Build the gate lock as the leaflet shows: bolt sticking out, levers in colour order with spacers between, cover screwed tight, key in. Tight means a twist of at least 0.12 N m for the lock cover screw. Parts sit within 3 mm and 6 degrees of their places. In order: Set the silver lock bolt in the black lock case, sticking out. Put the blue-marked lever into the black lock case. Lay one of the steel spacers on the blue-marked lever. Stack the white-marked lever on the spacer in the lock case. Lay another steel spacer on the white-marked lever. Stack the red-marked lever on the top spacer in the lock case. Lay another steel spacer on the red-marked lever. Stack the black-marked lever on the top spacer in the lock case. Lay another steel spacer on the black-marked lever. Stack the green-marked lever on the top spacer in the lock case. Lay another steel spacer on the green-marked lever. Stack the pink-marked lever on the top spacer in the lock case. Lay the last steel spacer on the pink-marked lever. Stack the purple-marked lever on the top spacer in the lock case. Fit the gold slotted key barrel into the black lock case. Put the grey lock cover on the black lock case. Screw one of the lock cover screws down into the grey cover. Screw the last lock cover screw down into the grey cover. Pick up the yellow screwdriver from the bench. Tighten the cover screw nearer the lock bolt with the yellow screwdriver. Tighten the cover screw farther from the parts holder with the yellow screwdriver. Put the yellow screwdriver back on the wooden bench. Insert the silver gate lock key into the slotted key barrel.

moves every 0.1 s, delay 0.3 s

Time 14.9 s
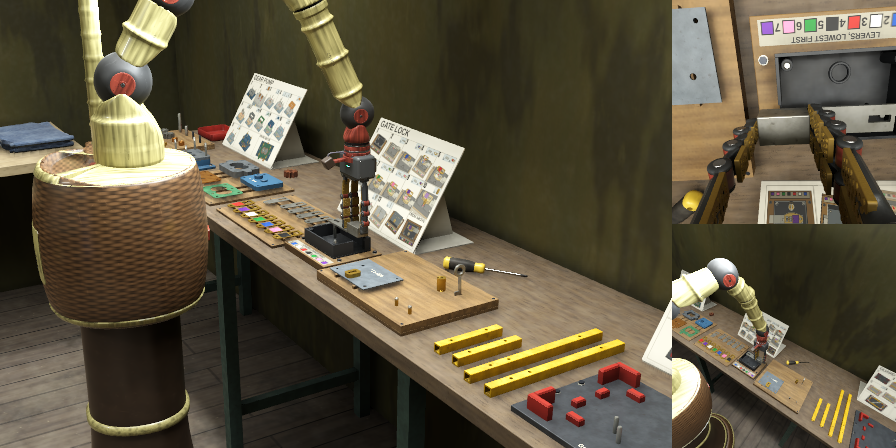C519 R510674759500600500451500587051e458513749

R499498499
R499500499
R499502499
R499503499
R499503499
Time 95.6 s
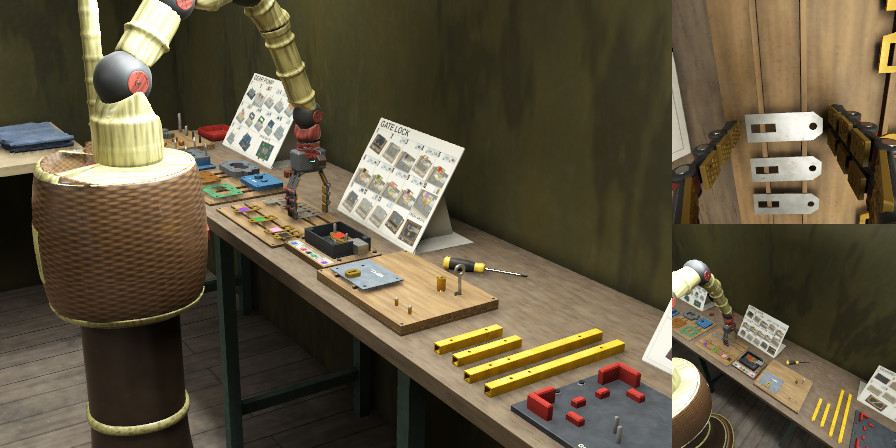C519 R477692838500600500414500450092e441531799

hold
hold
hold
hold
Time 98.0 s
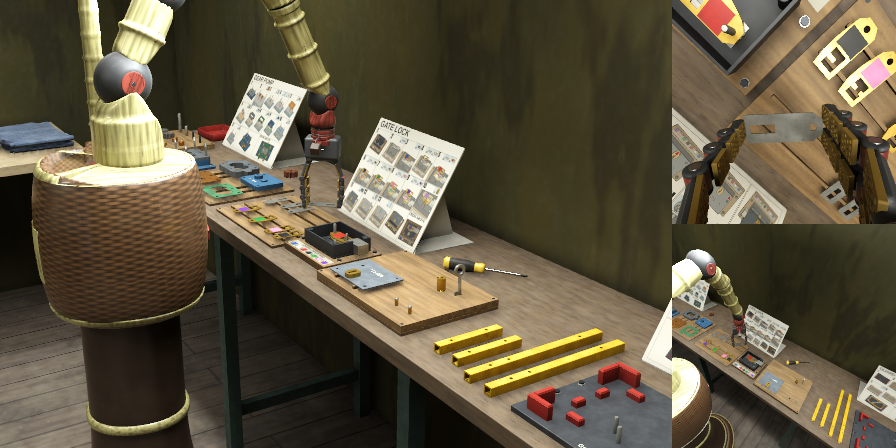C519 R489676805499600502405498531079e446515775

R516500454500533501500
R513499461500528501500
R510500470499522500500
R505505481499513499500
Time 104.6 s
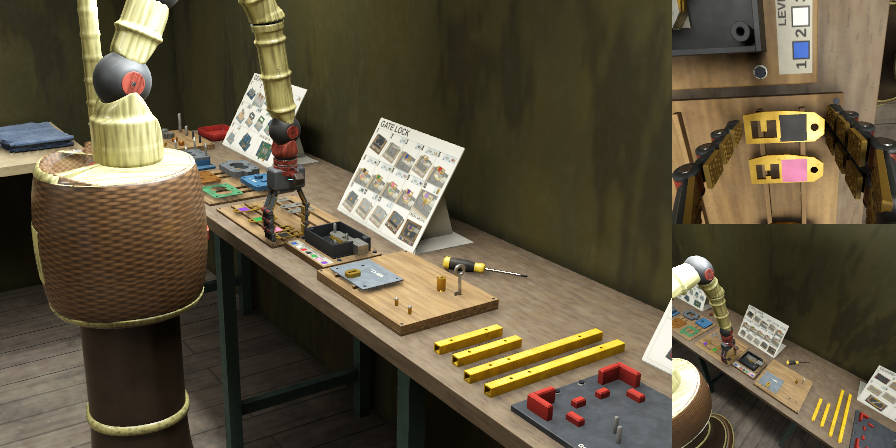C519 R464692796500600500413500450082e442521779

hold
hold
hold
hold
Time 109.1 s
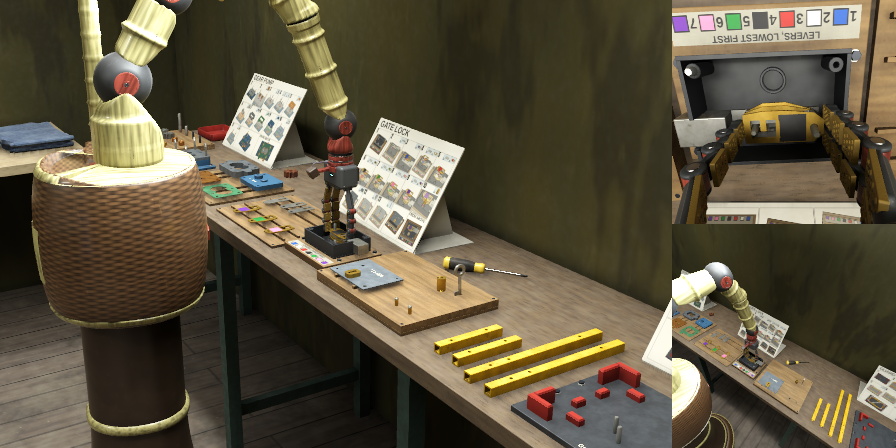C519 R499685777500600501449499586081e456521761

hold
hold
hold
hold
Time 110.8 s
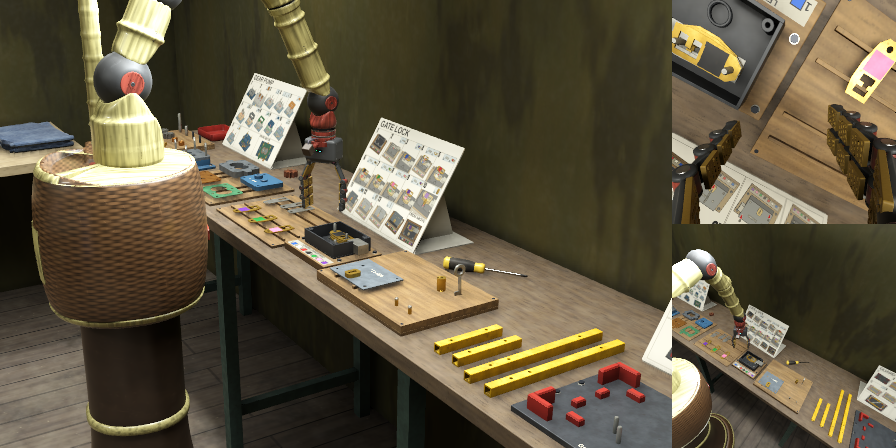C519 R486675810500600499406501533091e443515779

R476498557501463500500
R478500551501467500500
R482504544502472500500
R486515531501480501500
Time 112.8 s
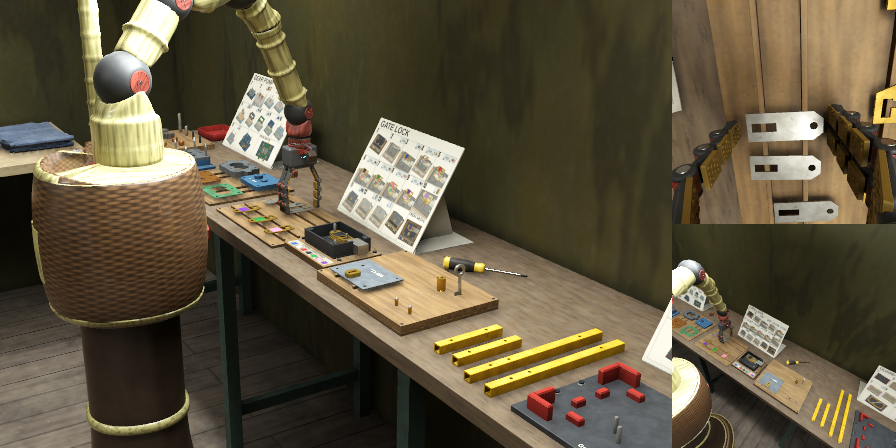C519 R471692849500600500414500450091e435533805

R500498499
hold
R499499499
hold
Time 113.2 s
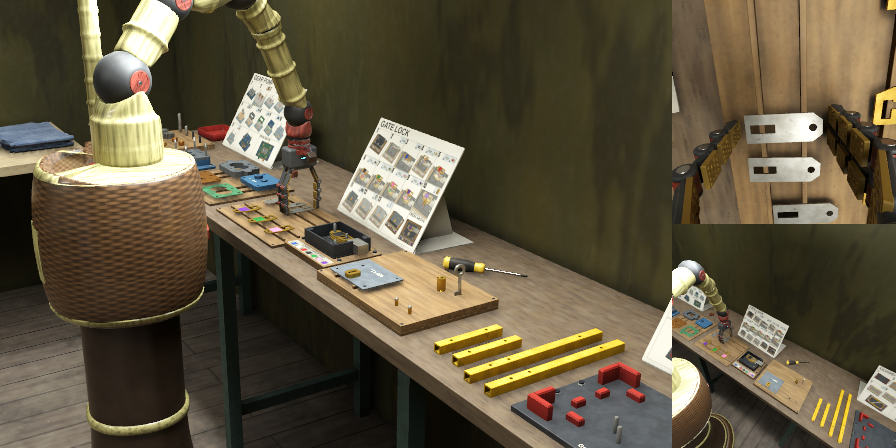C519 R471692849500600500414500450091e435533805

hold
hold
hold
hold
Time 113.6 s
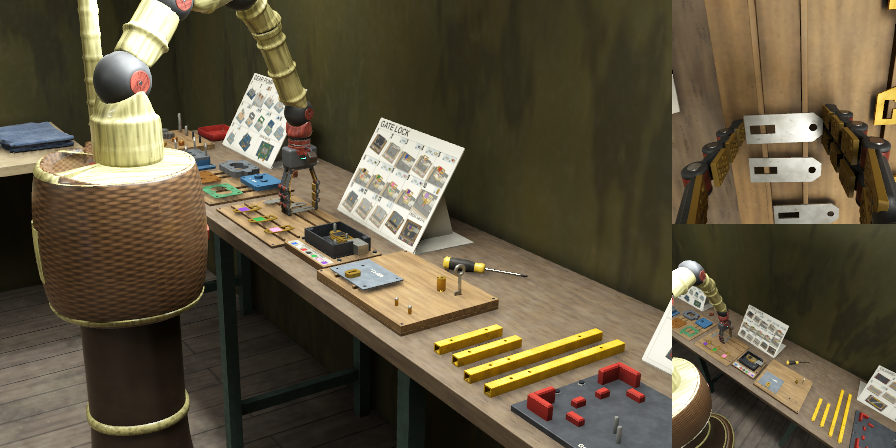C519 R471692849500600500413500450079e435533805

hold
hold
hold
R499489499
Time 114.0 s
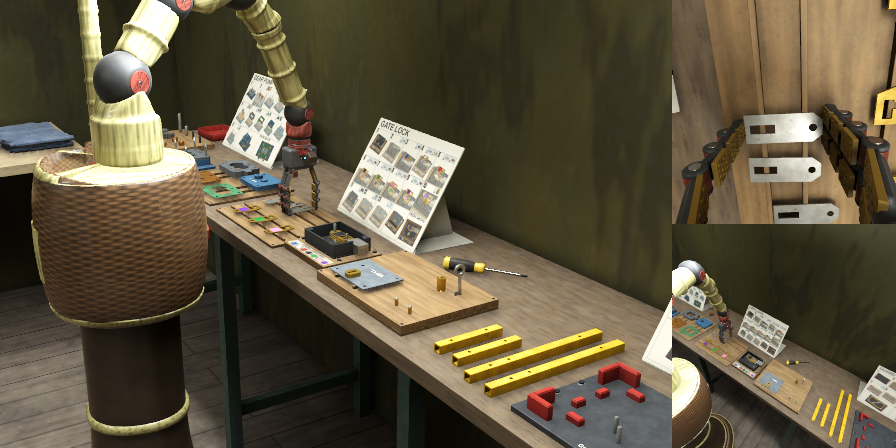C519 R471692849500600500413500450079e435533805

R499478499
R500466499
R499463495500501500500
R503467490500505500500
R506476481500511501500
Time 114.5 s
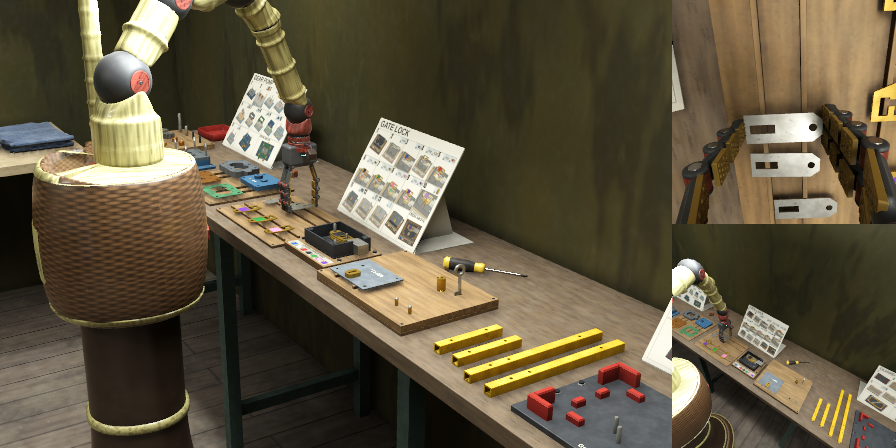C519 R471687849500600500413500450079e434528803

R512487470500518501500
R516494460500524500500
R518498451500530500500
R520498446499533500500
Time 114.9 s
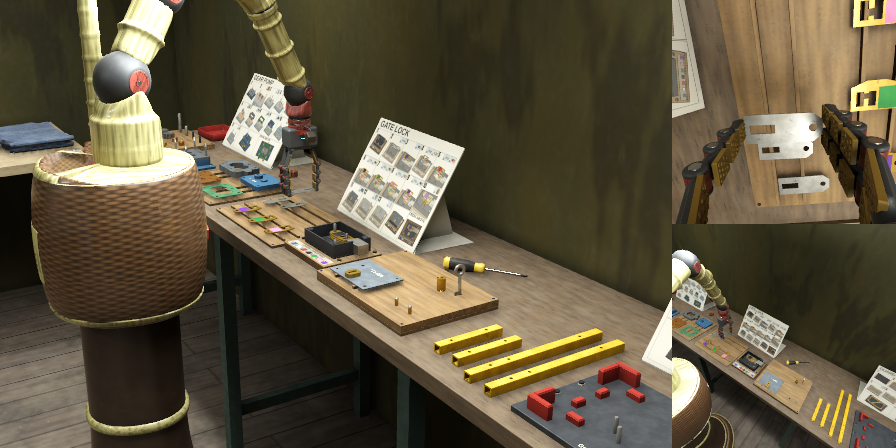C519 R472676845500600500409500459079e434519796

R520499444499534500500
R520500444499534500500
R521500445499534500500
R522498445499534500500
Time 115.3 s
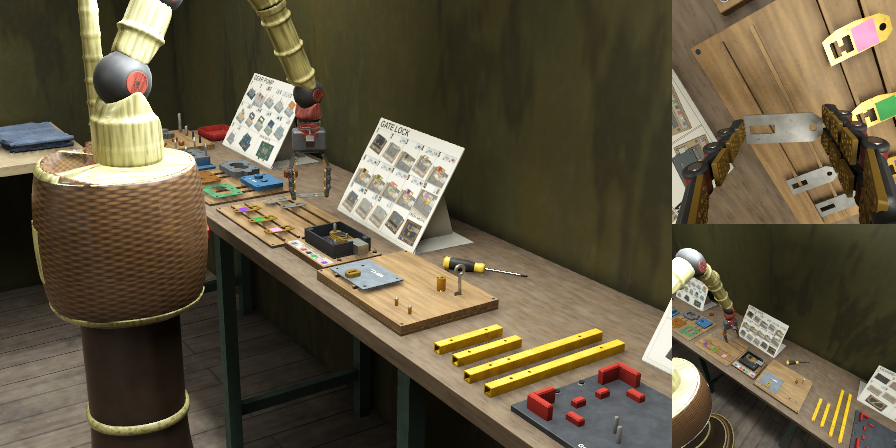C519 R481675825500600501400500500079e440516785

R521499445499534500500
R520499445499533499500
R519499449499531499500
R517499455499528499500
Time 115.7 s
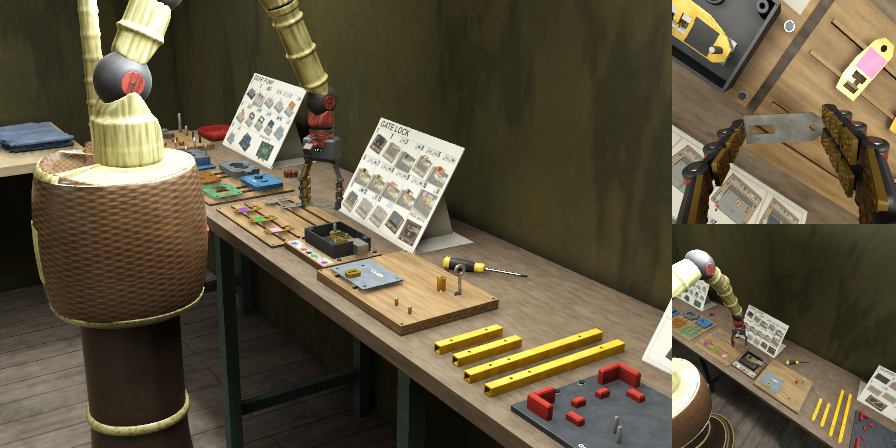C519 R488675806499600501409499541079e445515776

R514500464499523500500
R510501472499517500500
R506504483500510500500
R502507491
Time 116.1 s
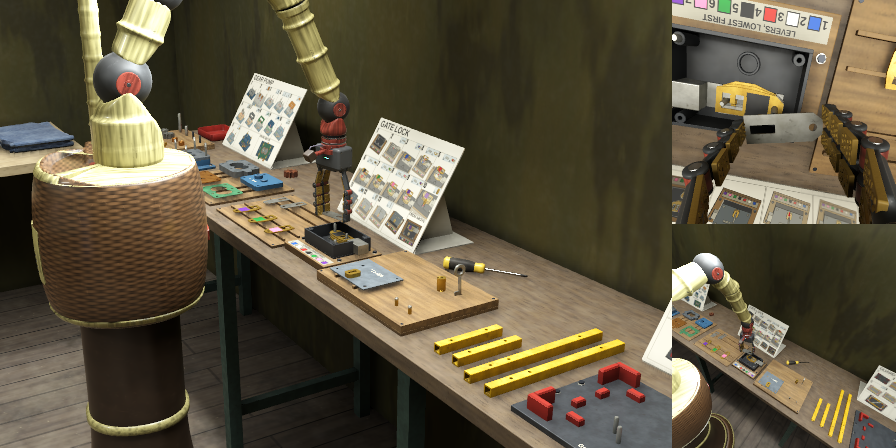C519 R497676784500600501439500579079e451514762

R500506497500501499500
hold
hold
R499498499500500500500
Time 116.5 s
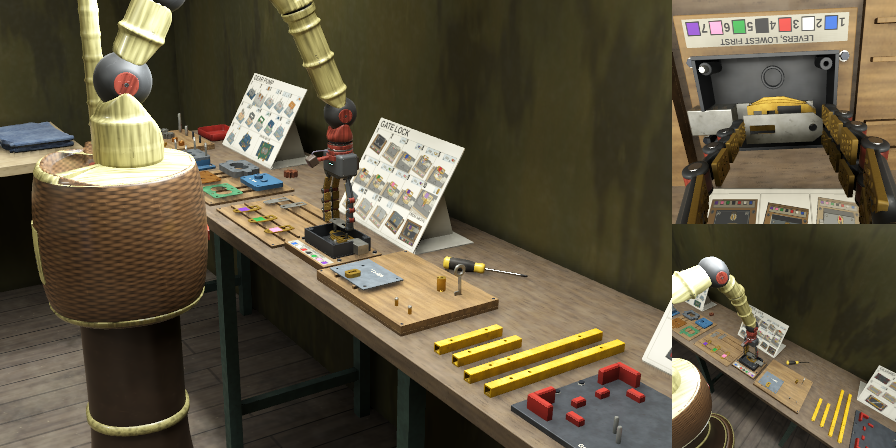C519 R499678778499600501450499586079e453516760

hold
hold
R499499499
R499501499
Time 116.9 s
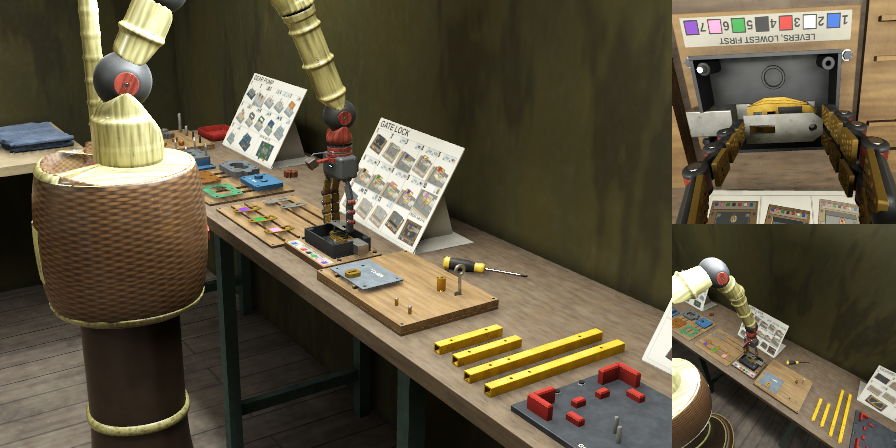C519 R499679778500600500450500587079e453516760

R499503498
R499504498
R499504498
R499504499
R499504499
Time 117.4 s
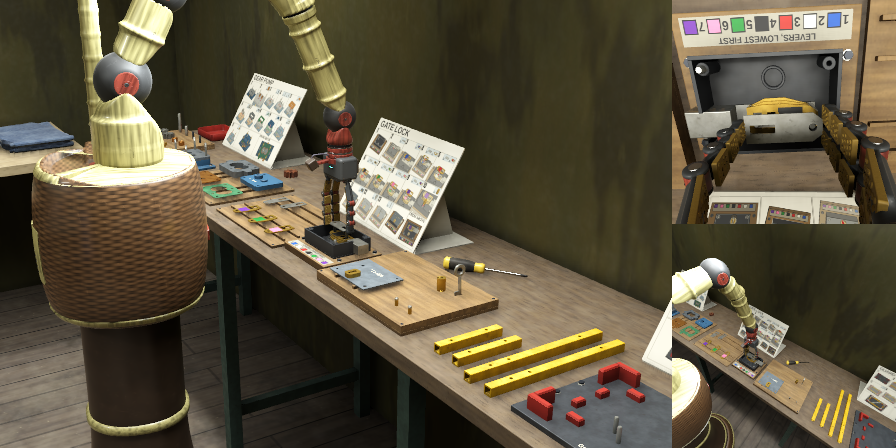C519 R499680778500600500450500587079e454517760

R499504499
R499503499
R500503499
R500502499500500500510
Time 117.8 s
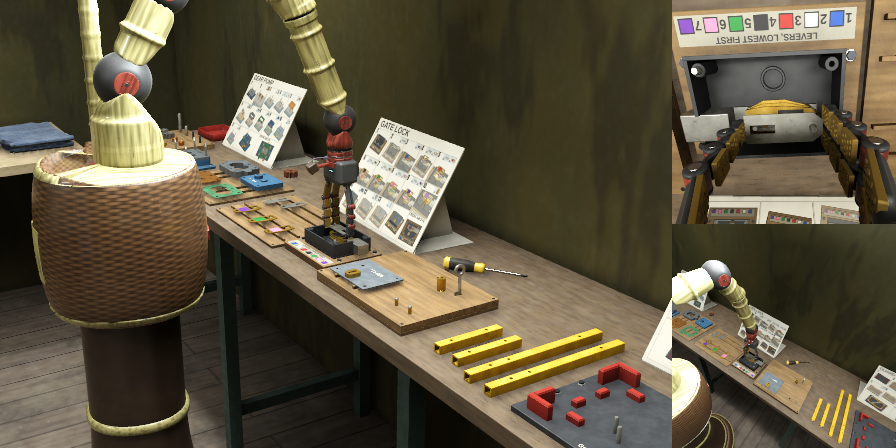C519 R499682778500600500450500587079e455519761

R499501499500500500505
R499500499
hold
hold
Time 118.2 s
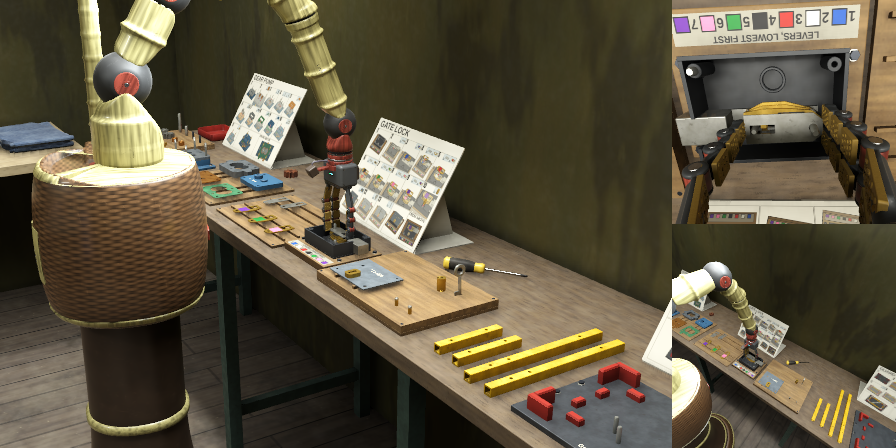C519 R499684778500600500450500587079e456520761

hold
hold
hold
R499488499
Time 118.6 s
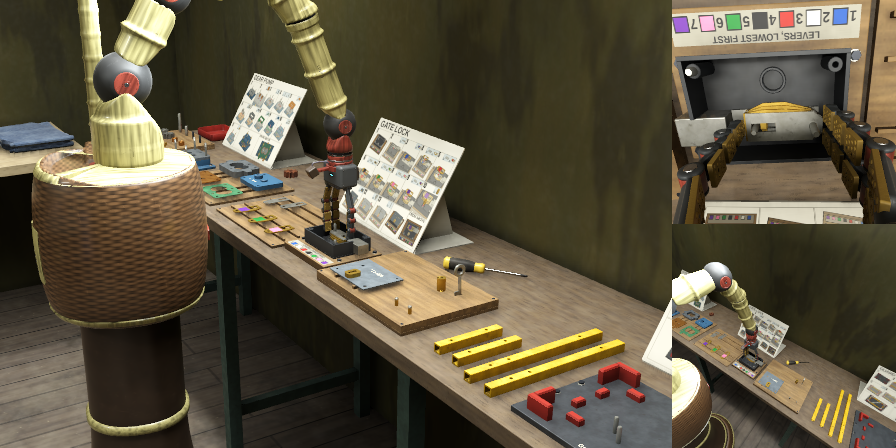C519 R499684777500600500450500587083e456520761

R498479500500499500510
R495474503500496500500
R488479507500492500500
R481486516500485500500
R473493525500478500500
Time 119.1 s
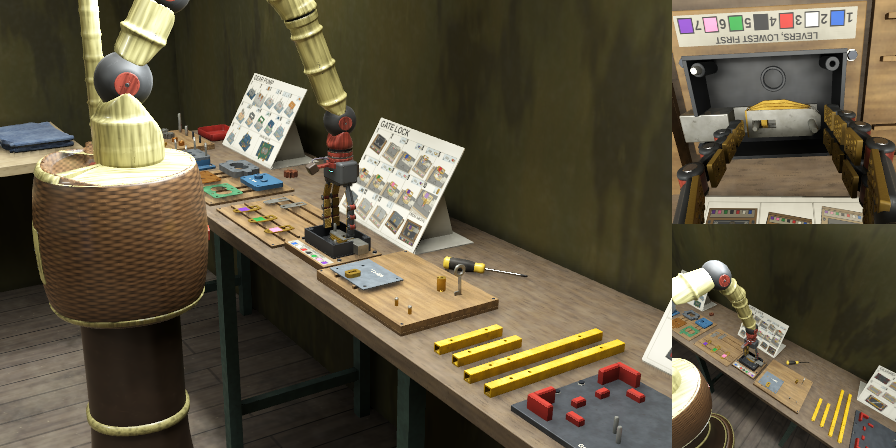C519 R499679778500600500449500586084e453516760

R464497534500471501500
R457499539500466501500
R454499541501463500500
R453498542501462500500
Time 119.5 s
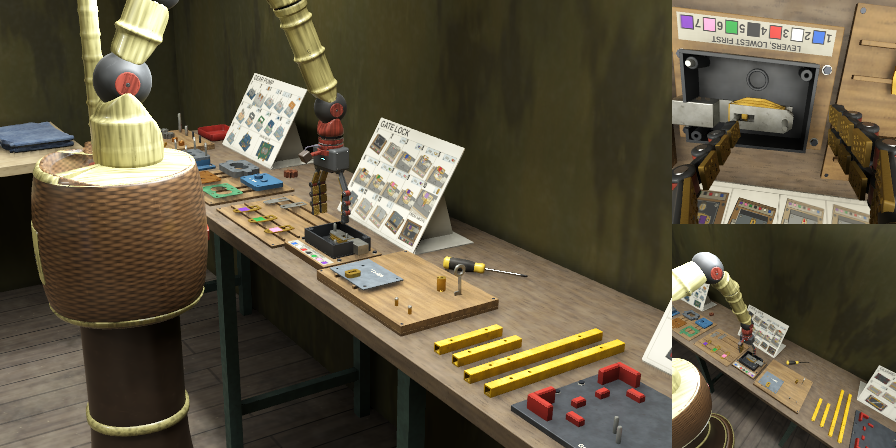C519 R492675784501600500434500575094e448512764

R453498542501462501500
R453498542501462501500
R454499542501462501500
R455499541501463500500
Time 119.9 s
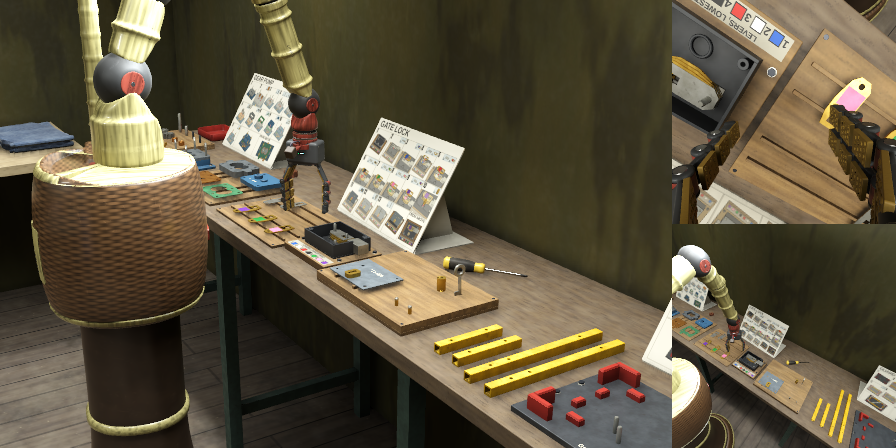C519 R472675803501600500404501527094e435510778

R459501537501467501500
R465504531501473501500
R476514522501480501500
R484524514501486501500
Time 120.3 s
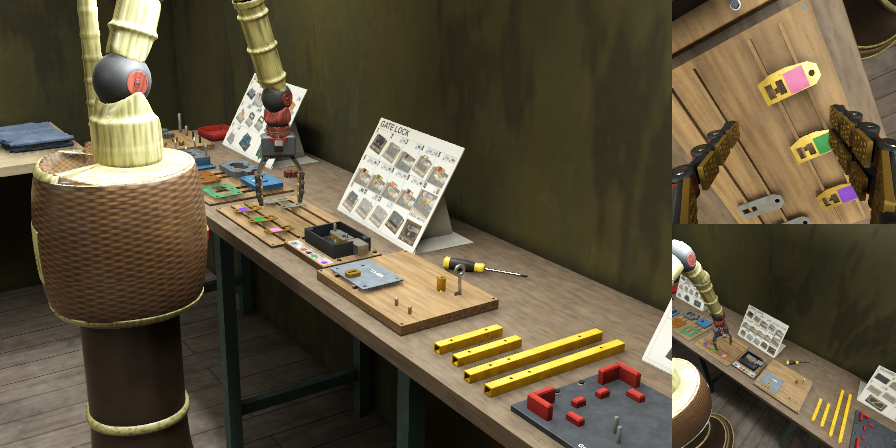C519 R454675820501600499403501475094e424510789

R492526506501493501500
R497520503
R499510500501500500500
hold
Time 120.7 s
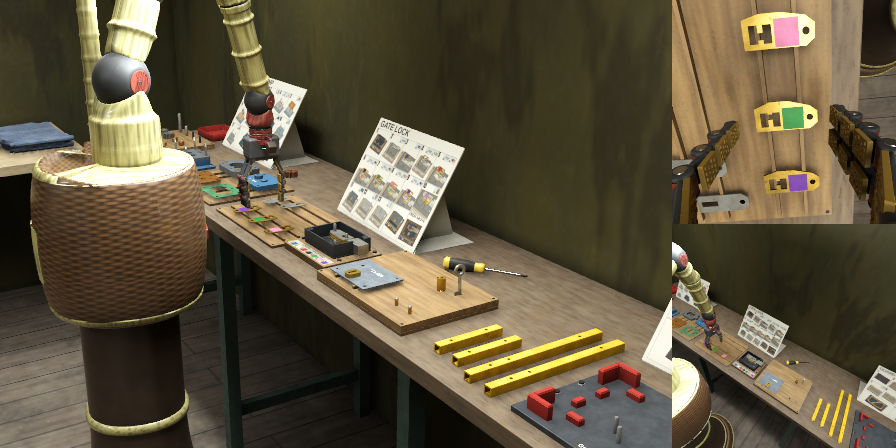C519 R445682829500600499413499450094e422517797

Re504501509
hold
hold
hold
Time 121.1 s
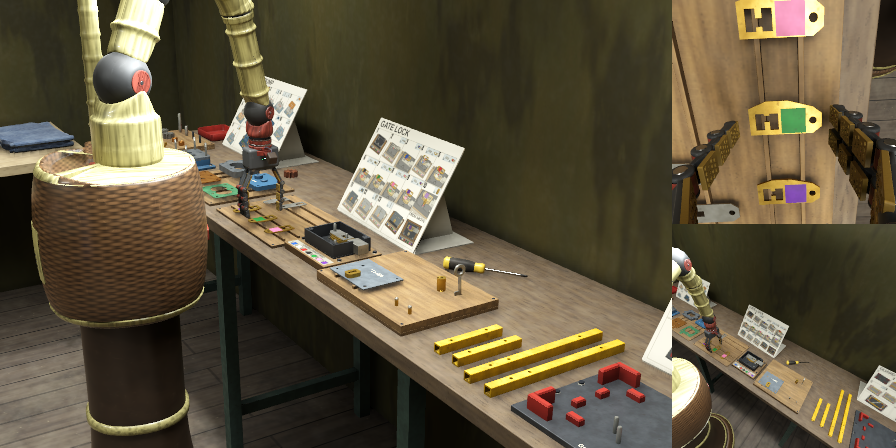C519 R444687829500600500413500450094e423519798

R499499498
hold
R499504498
R499509499
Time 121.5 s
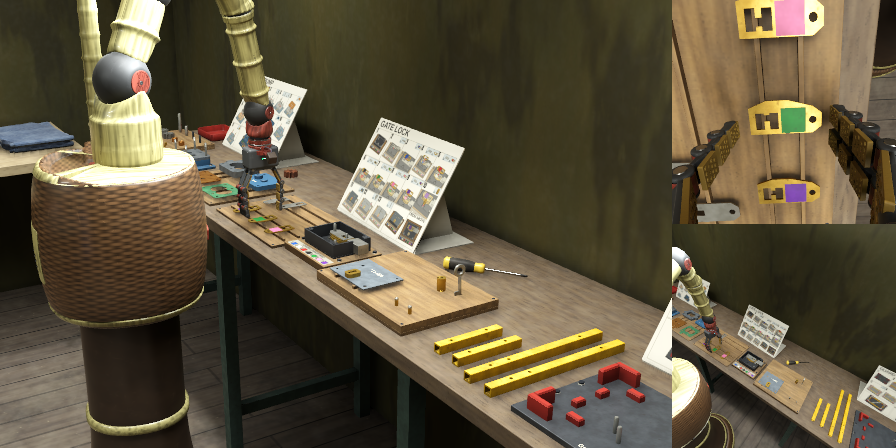C519 R444687829500600500413500450094e424519799

R499512498
R499510499
hold
R499500499
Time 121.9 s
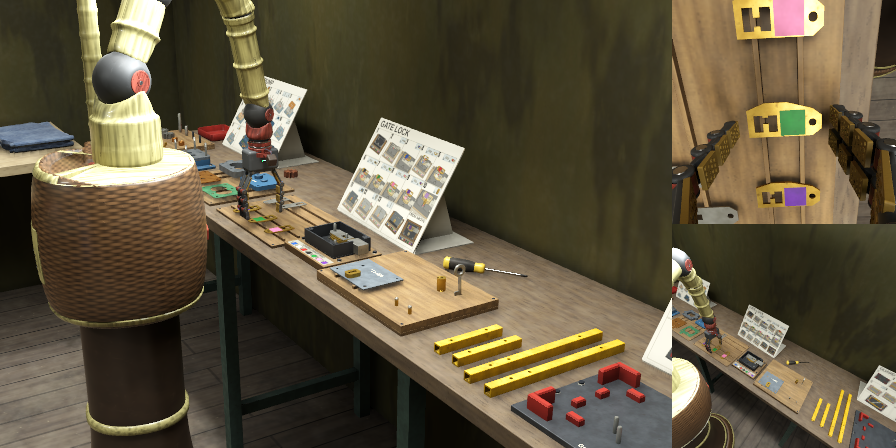C519 R444690829500600500413500450094e425522800

hold
R499499499500500500476
hold
hold
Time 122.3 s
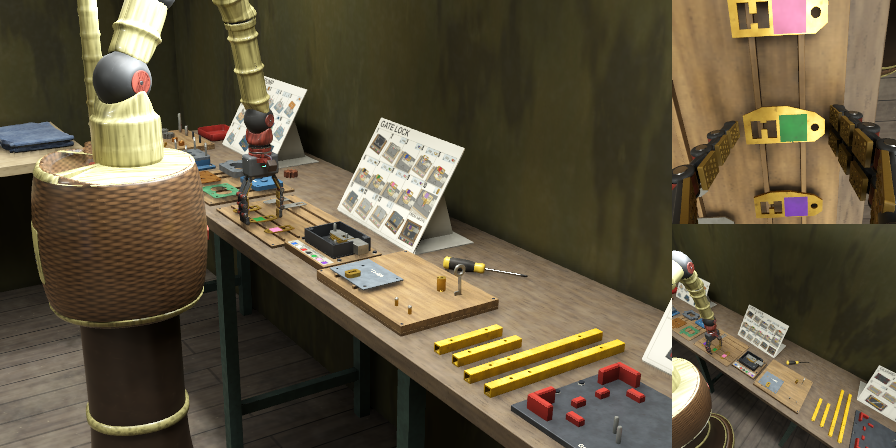C519 R444692829500600500413500450094e425523801

hold
hold
hold
hold
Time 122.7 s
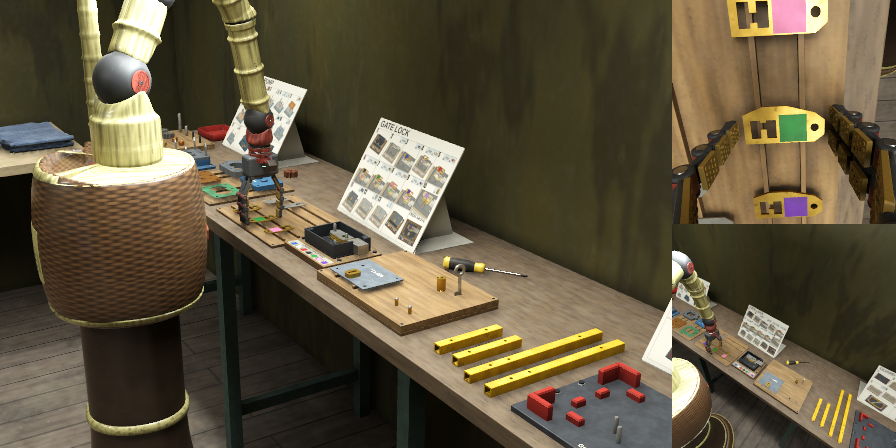C519 R444692829500600500413500450088e425523801

hold
hold
hold
hold
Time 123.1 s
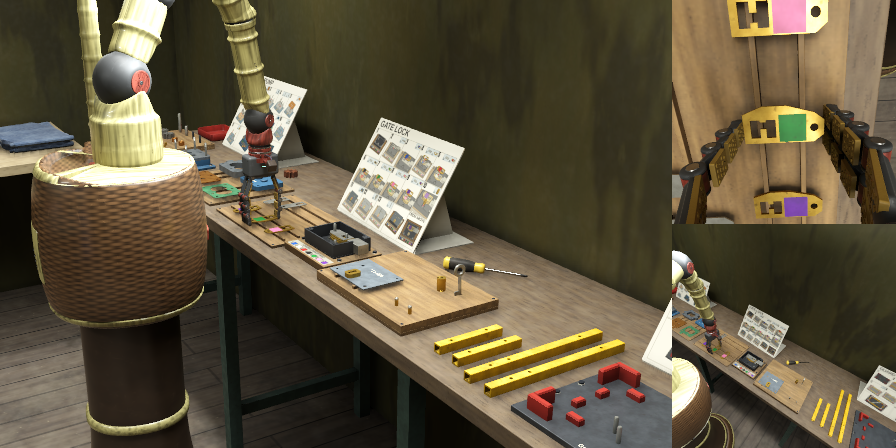C519 R444692829500600500413500450081e425523801

hold
R500488498
R500476498
R500463498
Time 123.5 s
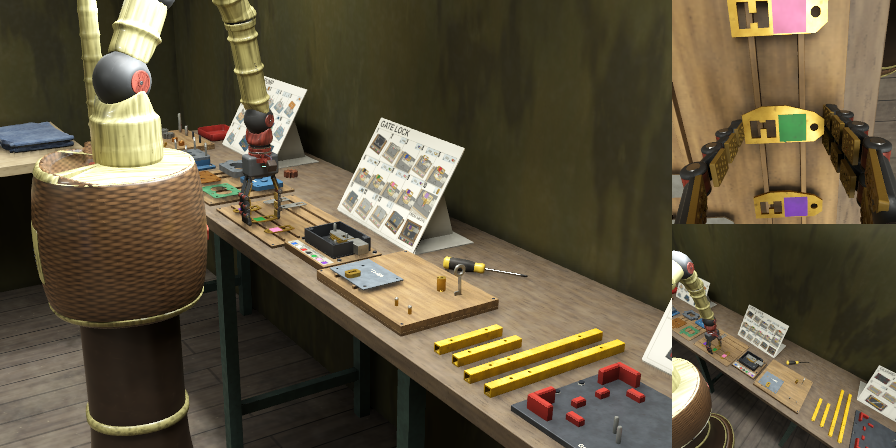C519 R444692829500600500413500450081e425523801

R502460496500502500500
R510467489500508500500
R519479481499516500500
R530490472500524500500
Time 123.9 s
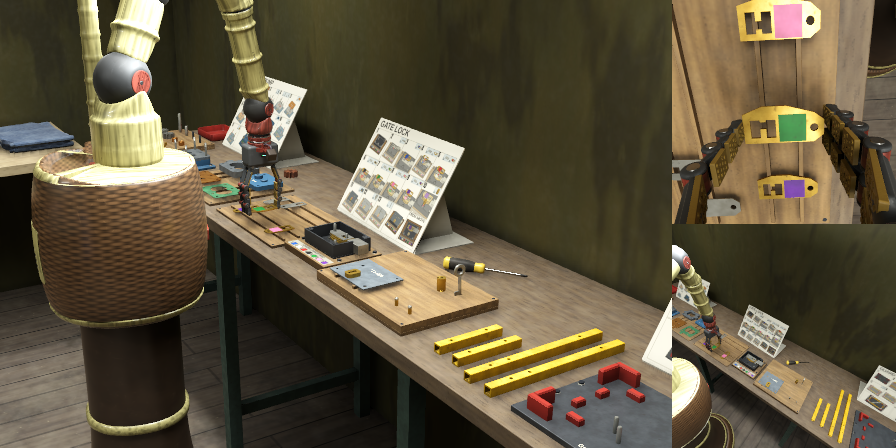C519 R445680829500600501413500451081e422513795

R538496464500531500500
R543499458500535500500
R544499456499537500500
R545499455499537499500
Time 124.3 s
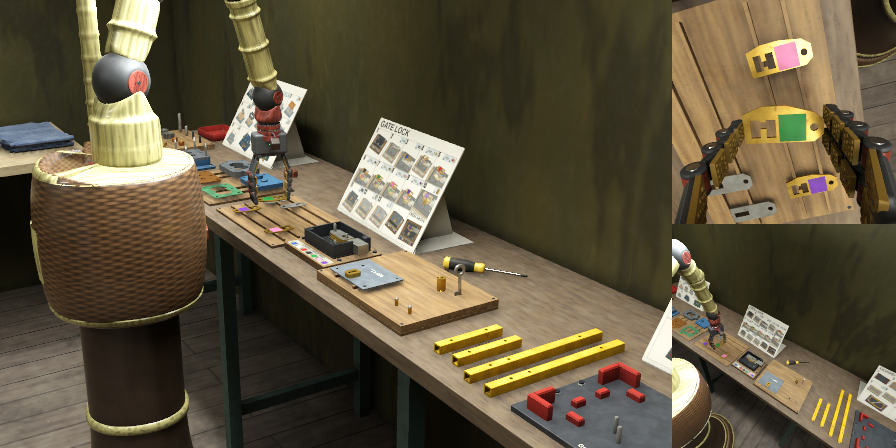C519 R456675819499600501402500480081e428509786

R545499455499537499500
R545499456499538499500
R545499457499538499500
R544500458499536499500
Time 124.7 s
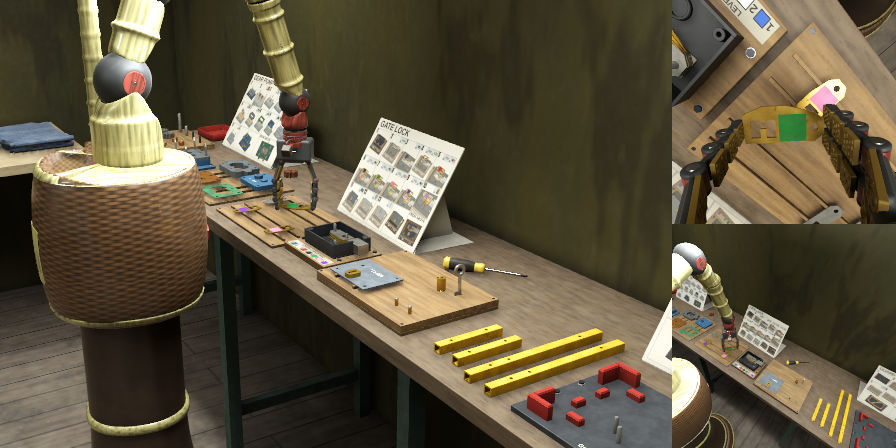C519 R474675801499600501405499531081e439510775

R541500460499533499500
R533499467499527499500
R525500475499521499500
R515504485499513500500
